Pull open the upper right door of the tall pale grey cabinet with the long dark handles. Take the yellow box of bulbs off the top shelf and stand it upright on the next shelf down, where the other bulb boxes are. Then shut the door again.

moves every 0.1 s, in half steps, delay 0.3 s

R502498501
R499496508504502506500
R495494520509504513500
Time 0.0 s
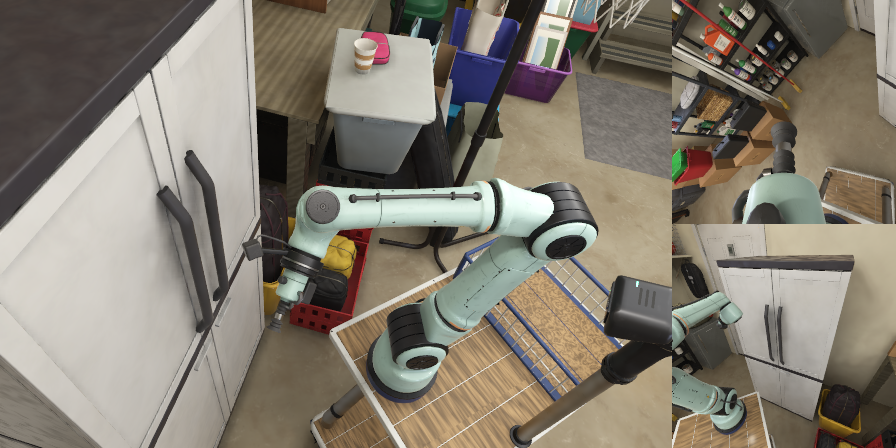C551 R492678334469555422430542558040e599640369

R490490533515506520500
R483488543521510527500
R481486551525512533500
R480482559529512537500
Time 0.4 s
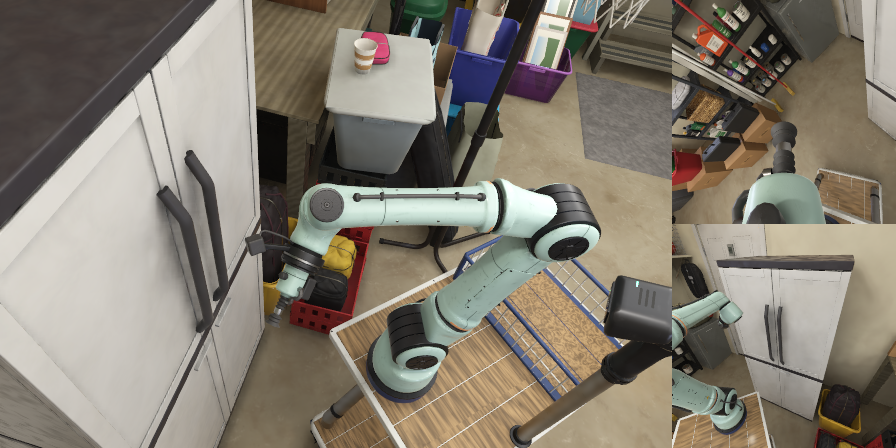C551 R491677337464556426428534561040e600641369

R476480564533512539500
R475480565535512540500
R475480570536512538500
R475480570536512538500
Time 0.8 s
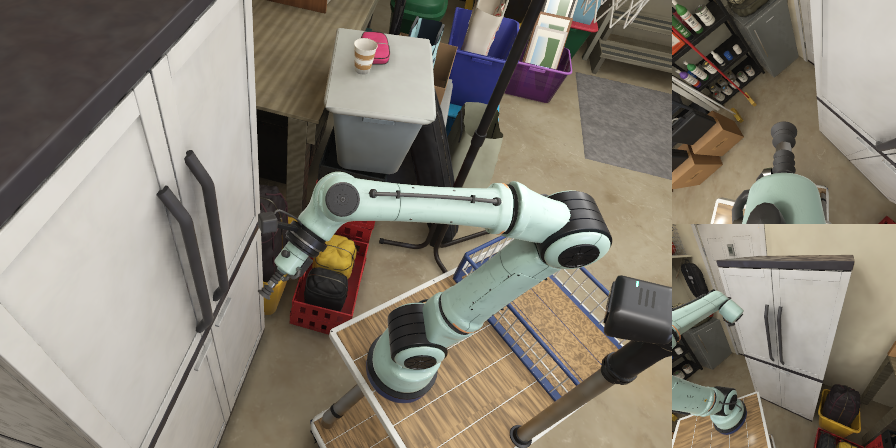C551 R486674349443558441429502571040e605642367

R474478572536512536500
R473478575537512534500
R472478577539512535500
R471476579539514535500
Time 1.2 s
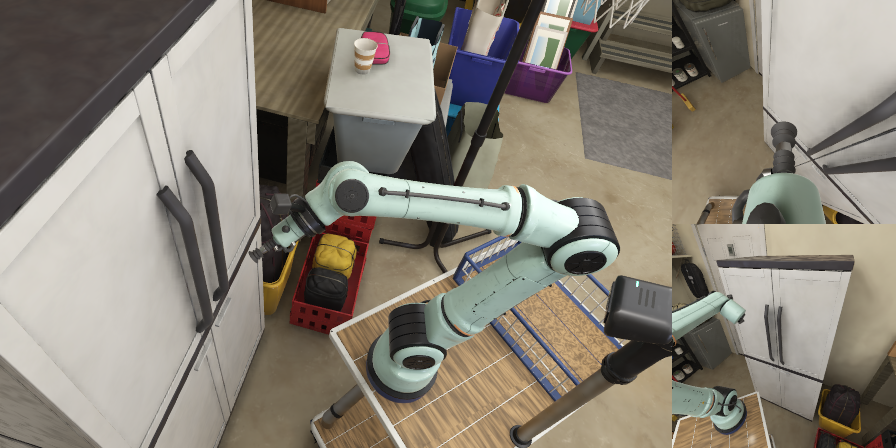C551 R480670365423551462440463571040e609644365

R471474584538516532500
R468474586539516531500
R466474590541516530500
R466474594542516528500
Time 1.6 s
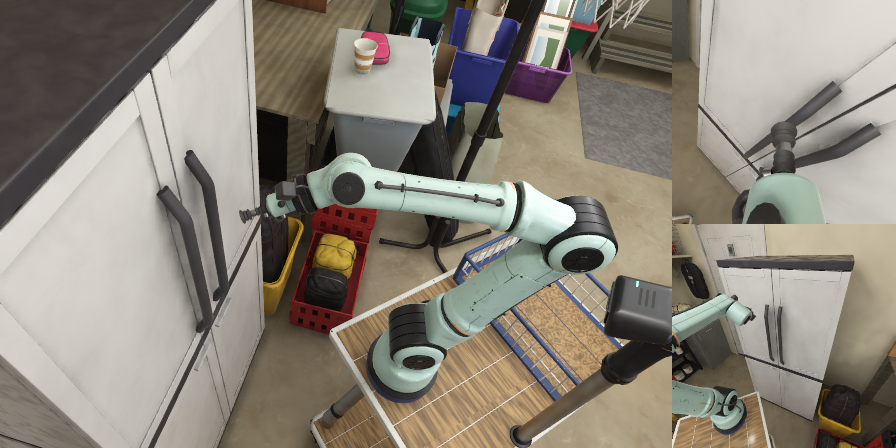C551 R473665382409537484461430560040e608644366

R465472596544518524500
R464472595544518520500
R468474586541518516500
R474476576535516514500
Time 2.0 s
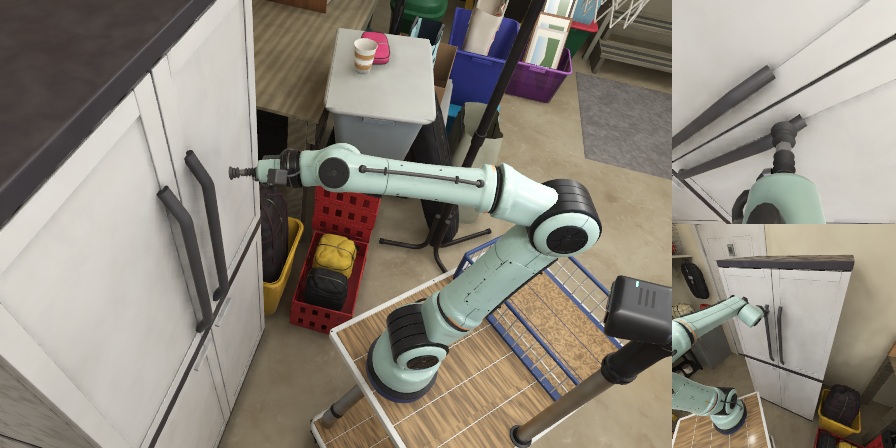C551 R465659403402519504484408537040e604642373

R480482559530512511500
R485486544523510508500
R492490527514506504500
hold
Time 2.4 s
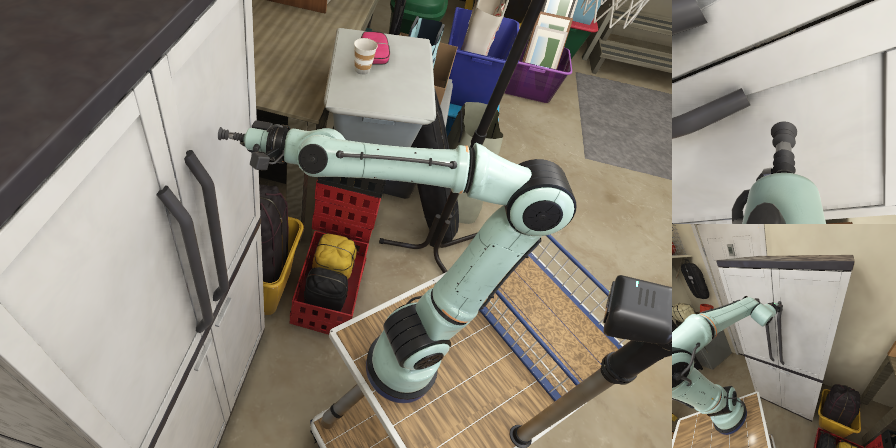C551 R459654420402506519496401512040e596640381

hold
hold
hold
hold
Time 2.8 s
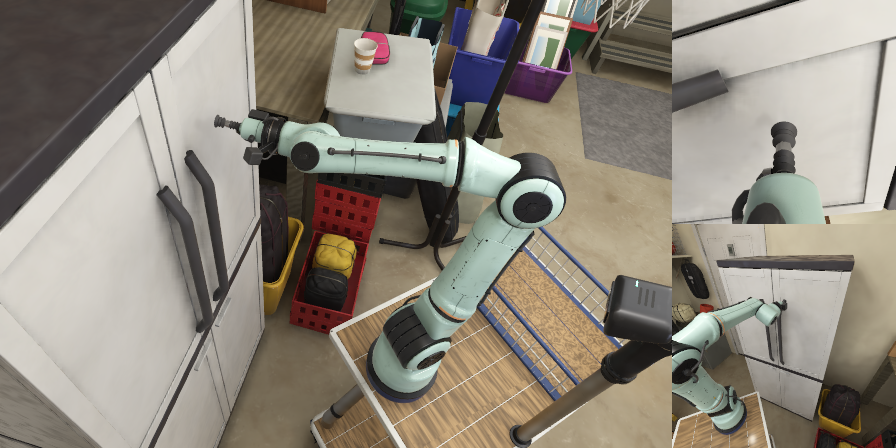C551 R457652426403500523500400500040e592640385

R504496500
hold
R504498500
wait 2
R485500504500500500460
R468500508
R461500509
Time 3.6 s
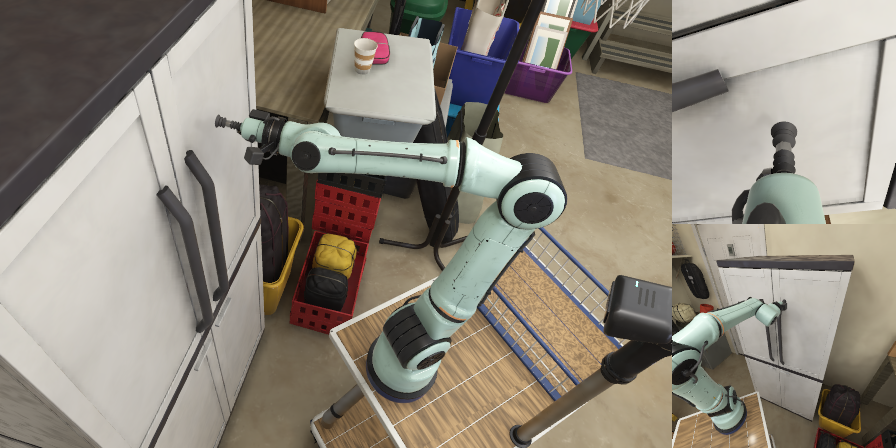C551 R457652426403500523500400500040e593640384

R463498510
R470500508
R475498506
R482498505
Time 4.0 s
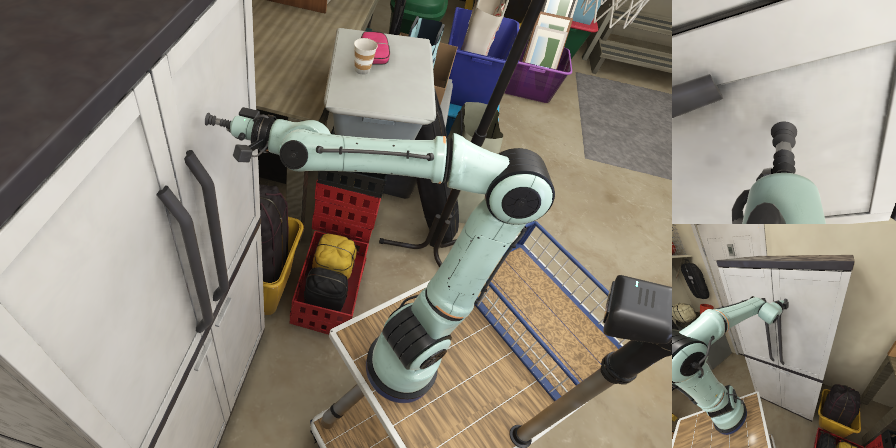C551 R451653428403500523500400500000e586639386

R488498501
R497498501
R497498501
hold
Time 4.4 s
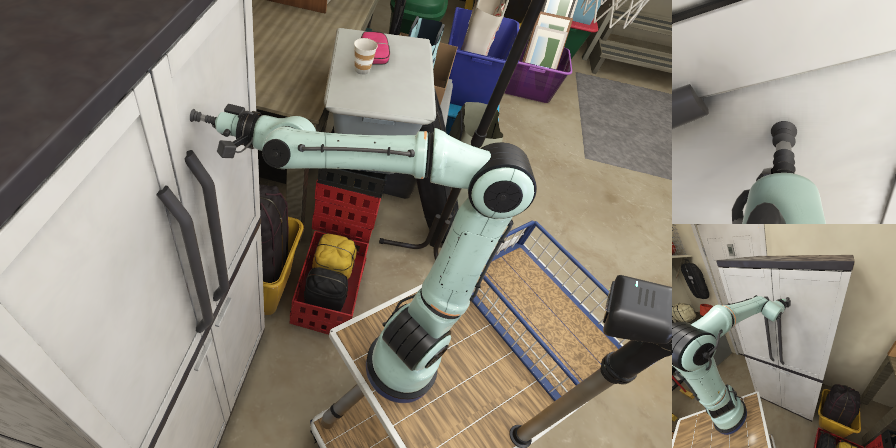C551 R444653430403500523500400501000e580638388

hold
R507498499502498501500
R520498496502496501500
R531498494500494500500
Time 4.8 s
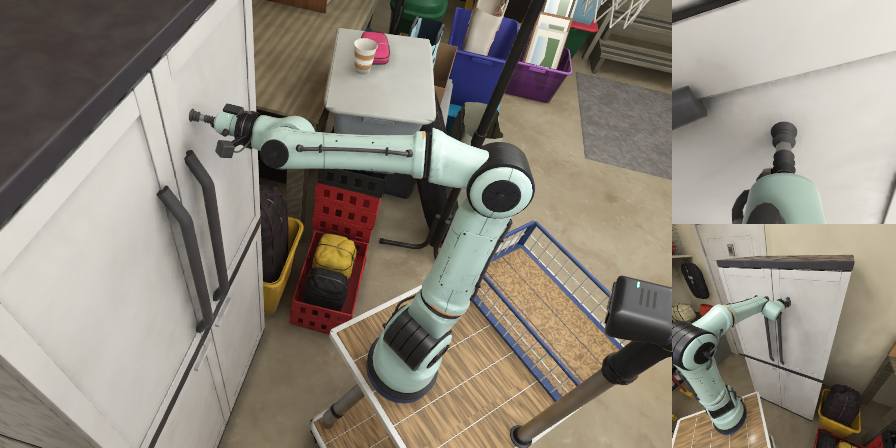C551 R444653430403500523500400500000e579638388

R541498492500492500500
R552498493500490500500
R560498494500488500500
R568498495499486502500
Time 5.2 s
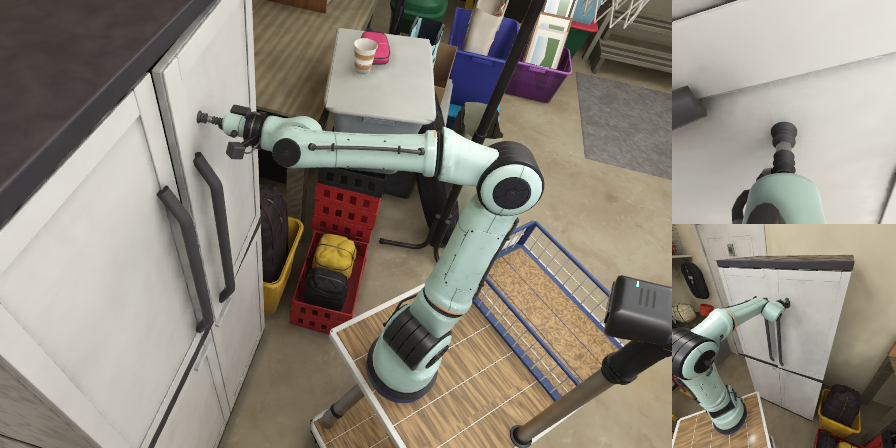C551 R449653429402500519500400500000e584639391

R575498499497484501500
R578498502498482499500
R581498506500482500500
R580500512500480500500
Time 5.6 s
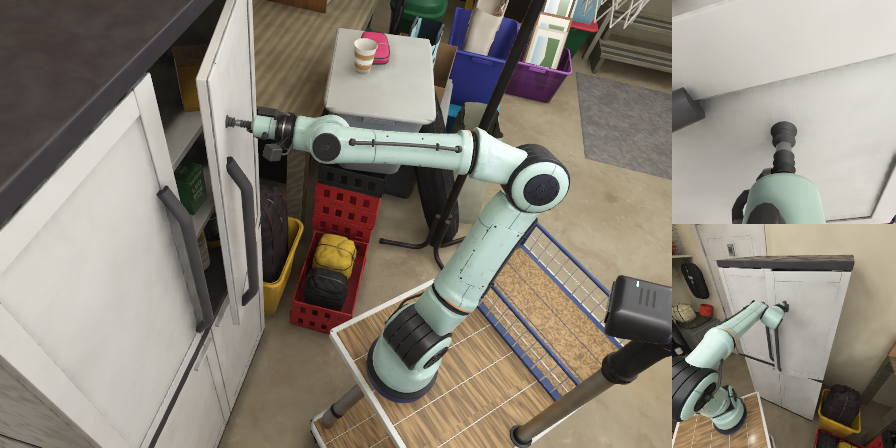C551 R463653427400500508500400500000e601646399

R579500516500480500500e569582555
R577500519500480500500e560584556
R575498523498480499500e551586553
R574498527498478499500e540586553
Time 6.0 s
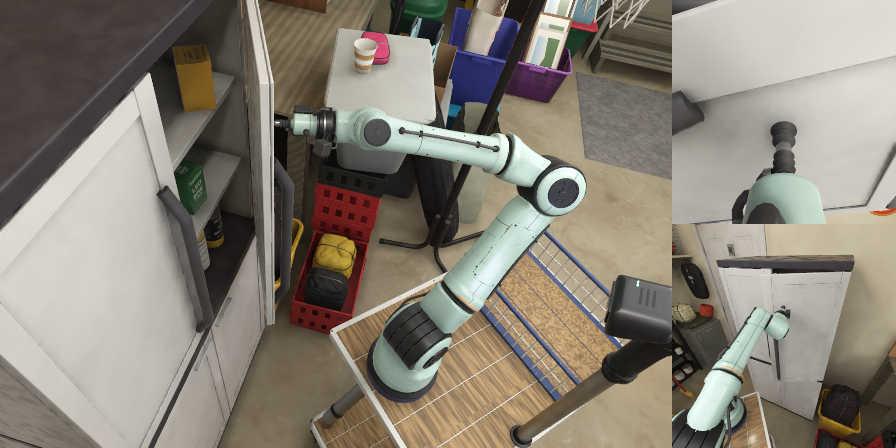C551 R481653429400500492500400500000e619661411

R572498530500476500500e528584550
R569498536499476502500
R568498539499476502500
R563498541500476500500
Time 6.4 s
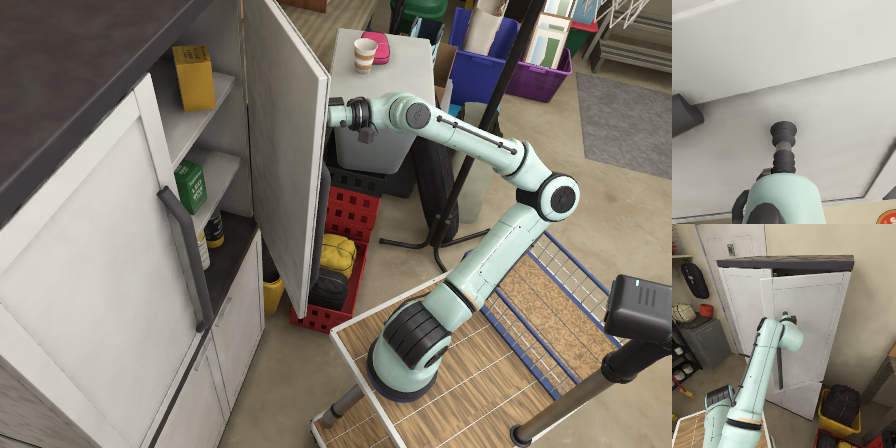C551 R498653435403500474500400500000e631682424

R558498541500476500500
R555498544500476500500e487532529
R551498547500476500500e486508516
R550498551500476500500e482492511
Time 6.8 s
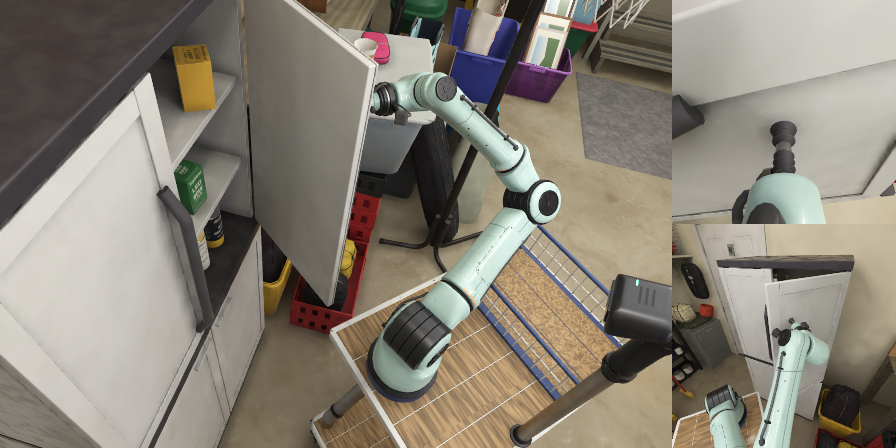C551 R513653445411500455500400500000e632699436

R547498552500476500500e475484511
R542498554498476499500e470478513
R539498555500476500500e460486521
R533498552500478500500
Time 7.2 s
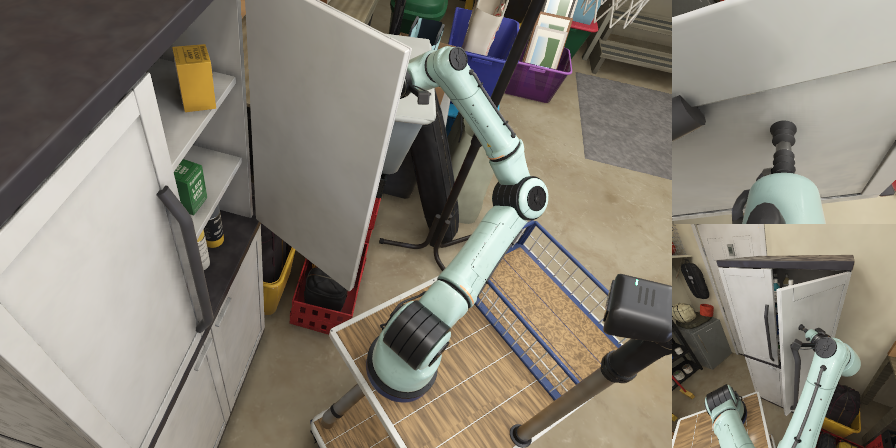C551 R524653457422500437500400500000e629703441

R527498547500482500500
R521498540500484500500
R518498534500488500500
R513496525500492500500
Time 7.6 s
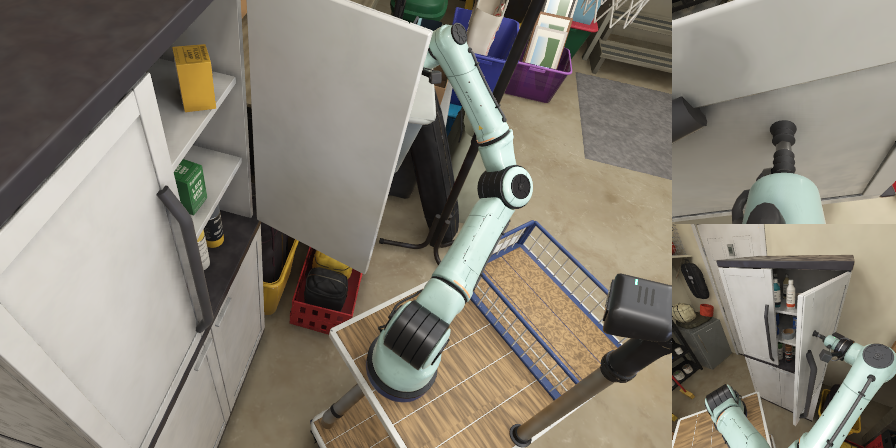C551 R533653469436500423500400500000e620701447

R508496517500494500500
R506496507
R502496501
hold
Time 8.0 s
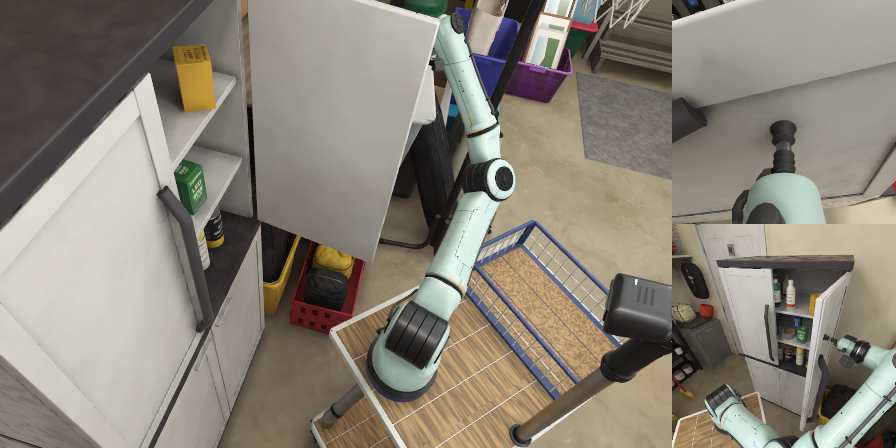C551 R536653476445500417500400500000e611702452

hold
R502496496500502500530
hold
hold
hold
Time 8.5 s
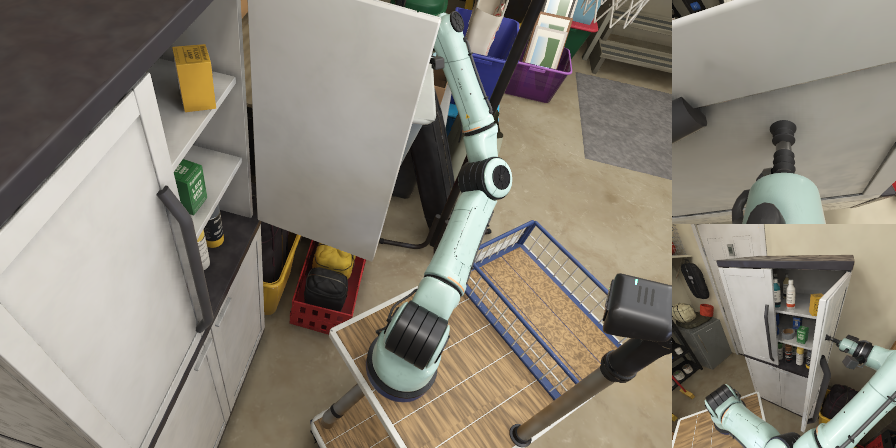C551 R536653477445500416500400500000e609702453

hold
hold
R504498502500502500500
R507498508497506497500
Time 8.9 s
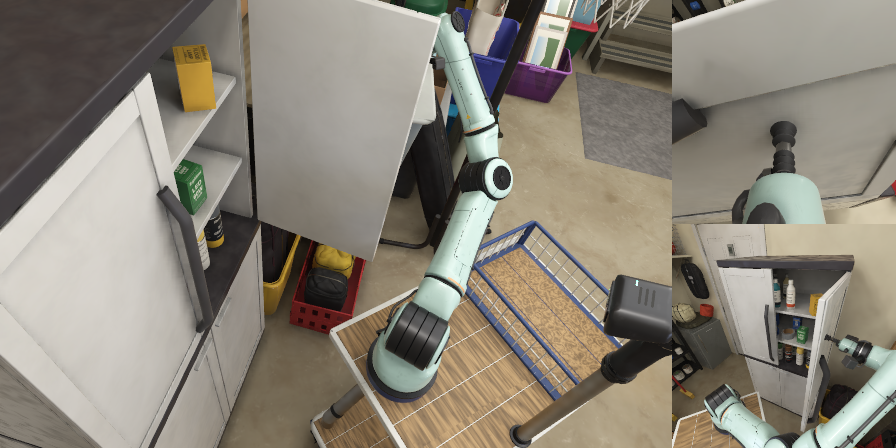C551 R537653477445500416500400500040e609702453

R514498513493510490500
R519498515491514487500
R528500515489520486500
R535500514486522483500
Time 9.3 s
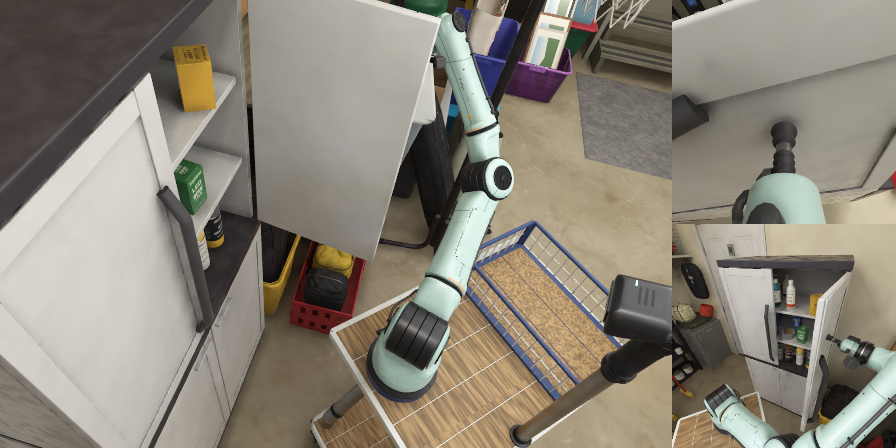C551 R537653479442500418498400502040e610702453

R543500506482524481500
R547502497480526482500
R555502490479526484500
R559502481479524484500
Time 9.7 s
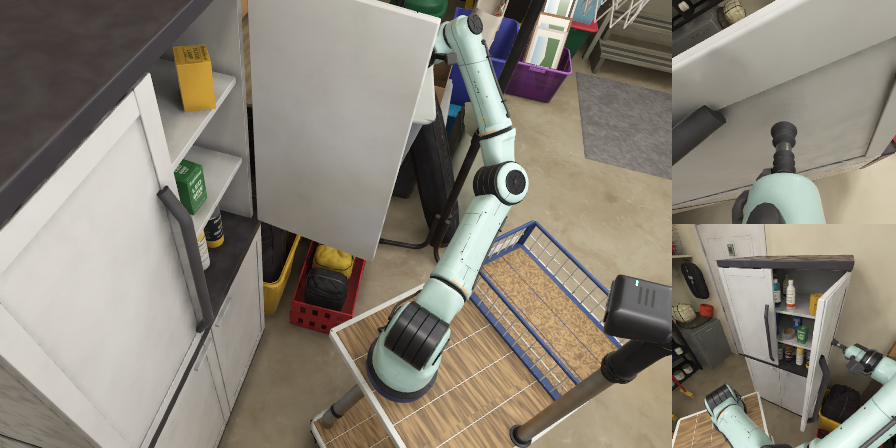C551 R543653482431500428487402514040e617700448

R561504472478524486500
R561504466477524488500
R557504460475522487500
R546504457474522489500
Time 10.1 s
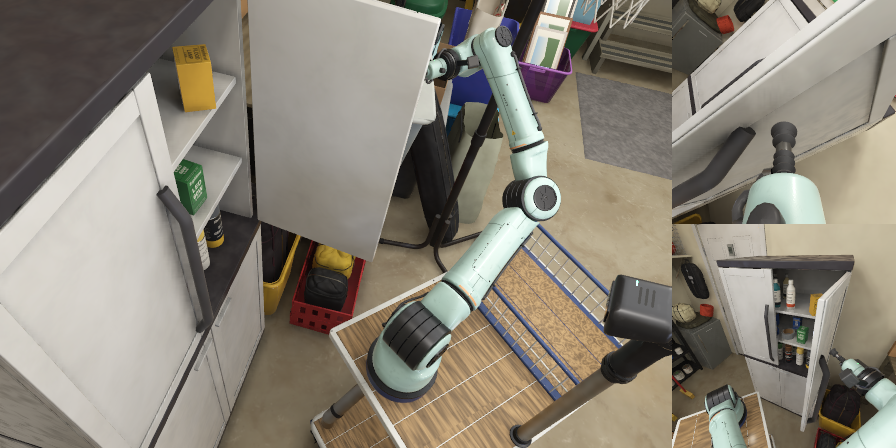C551 R555654479418498443479408533040e632698436

R527504455474522490500
R509504451472520490500
R487502450471520491500
R468502448471518491500
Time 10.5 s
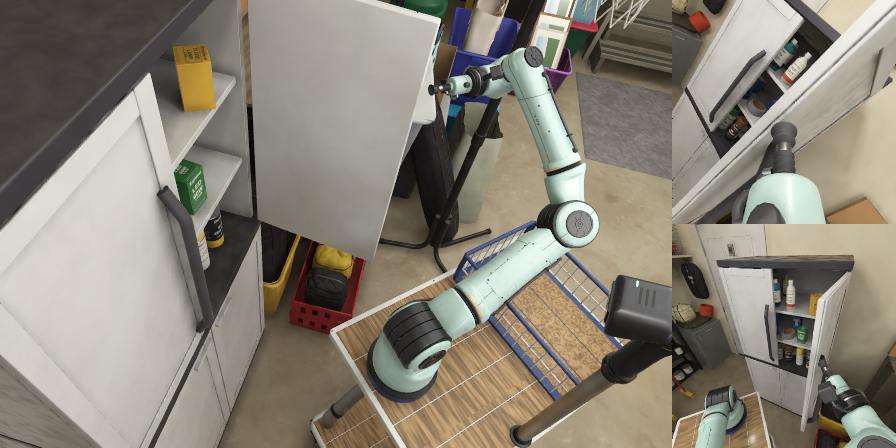C551 R566655471409496459479419554040e646695417

R447502448470516493500
R427502447469514495500e495462443
R413502450469514495500e487458457
R407502454471512496500
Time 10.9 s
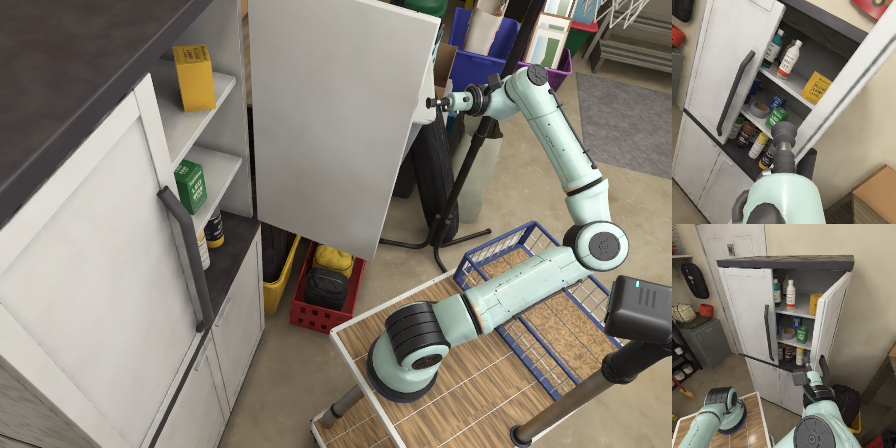C551 R561656460404495474483435574040e652689398

R405500457475510497500
R404500461475510497500
R403500463475512497500
R403500467475512497500
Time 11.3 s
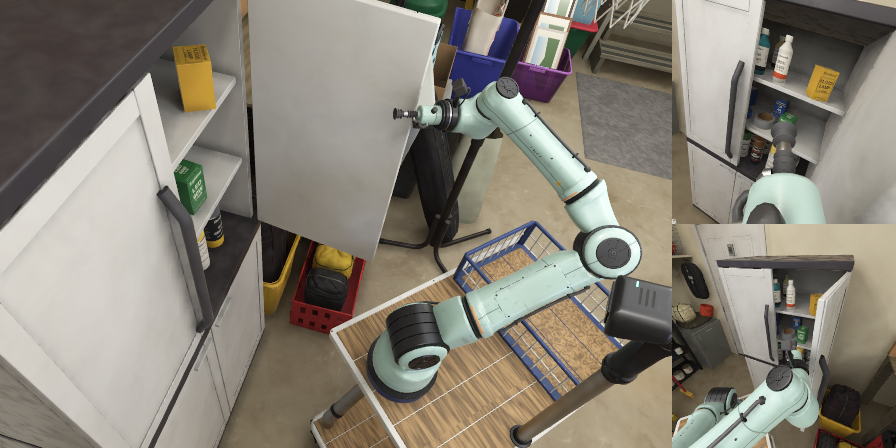C551 R541657449401494484489454588040e649679387

R402500469475510497500
R399498470475510497500
R399498472477512498500
R400498475476512500500
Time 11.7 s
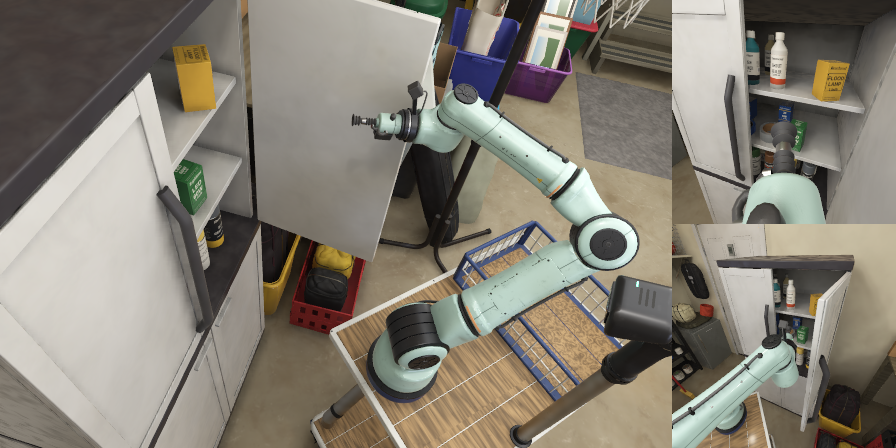C551 R519657441400494494496472596040e640668385

R402498478476510500500e443470538
R408498480478510499500
R421498484482510501500
R438498487487508501500
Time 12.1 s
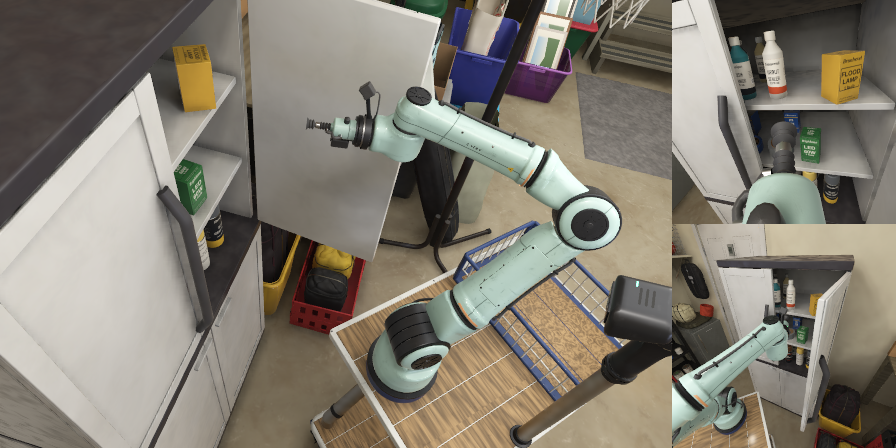C551 R496657436400495503504491600040e628658389

R460498491491504500500
R485498495
hold
hold
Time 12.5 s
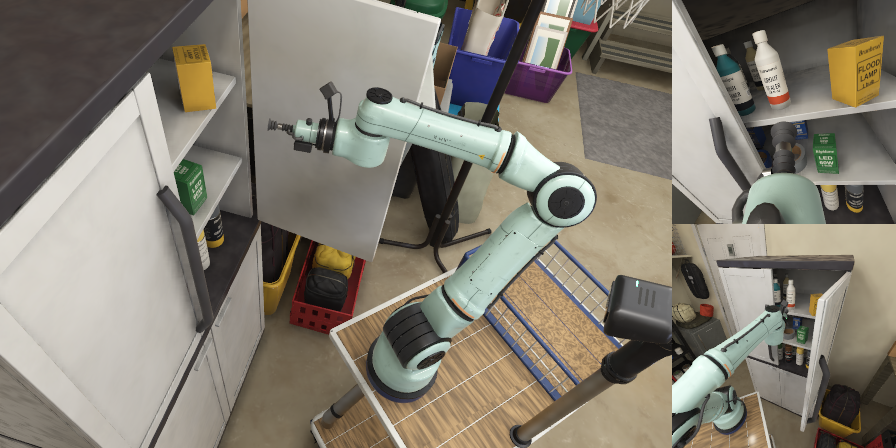C551 R479657432401496510510503599040e616653397

R492494503501508498500
R477488507500516496500
R465484510501524494500
R460482515501530492500
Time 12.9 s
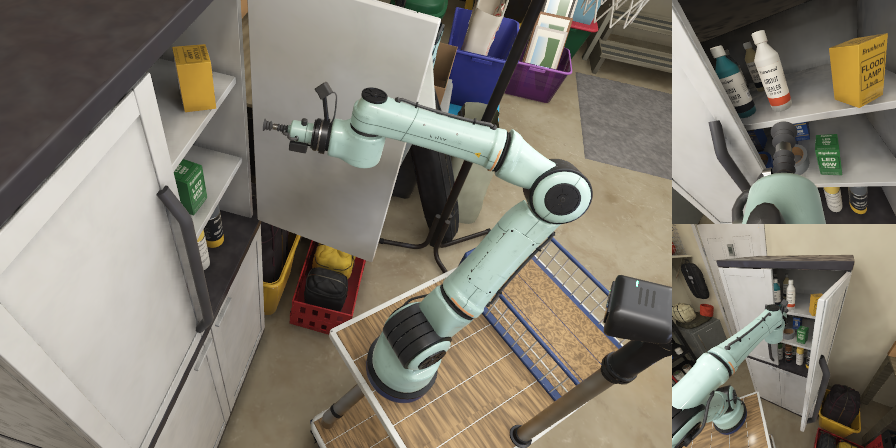C551 R478657433401496511511504599040e615653399

R456484515503534493500
R453488516502534495500
R456490520501534498500
R457494518501536498500e430478484
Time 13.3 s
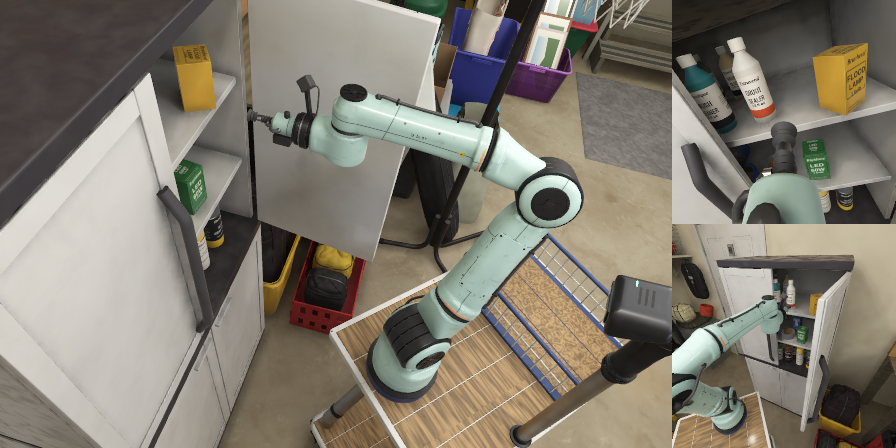C551 R469654435405502530530502595040e604645390

R461498520502536501500e422478469
R462502520503536503500
R465504524503536503500
R468508527502536501500
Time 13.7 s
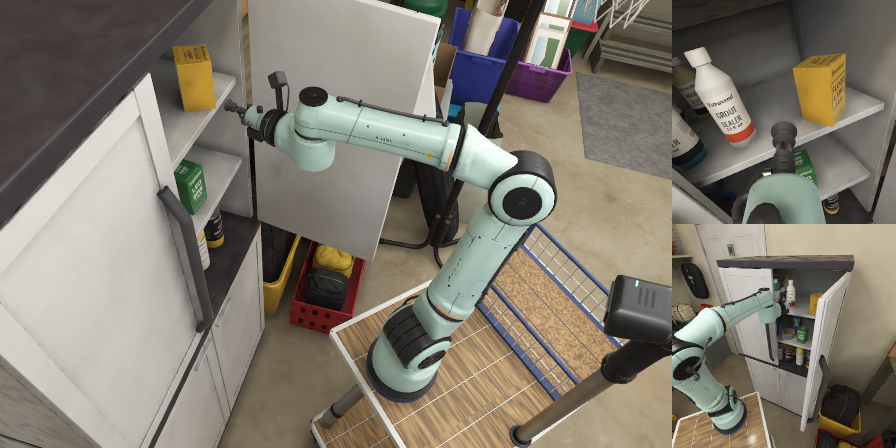C551 R459652440416503554554501584040e589639385

R471510531502536501500
R474510532502536501500
R477510531502534501500
R481510529502530501500
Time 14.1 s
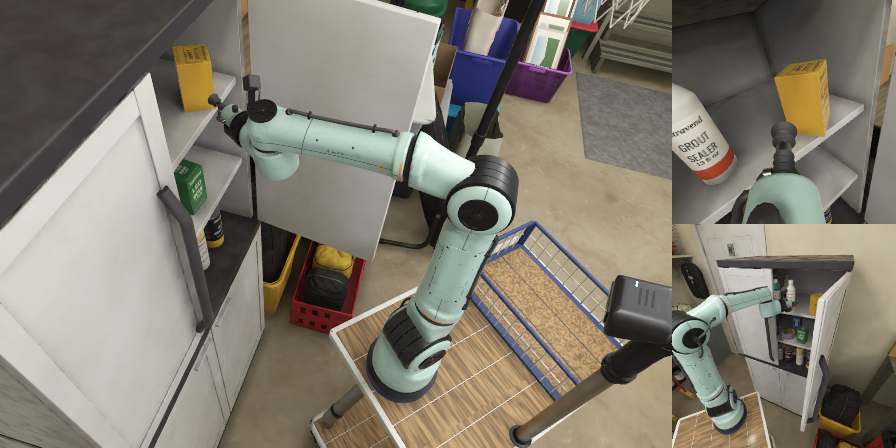C551 R450654446434501575575500566040e570635376

R489508526500524500500
R492506518500516500500
R499502508499508502500
hold
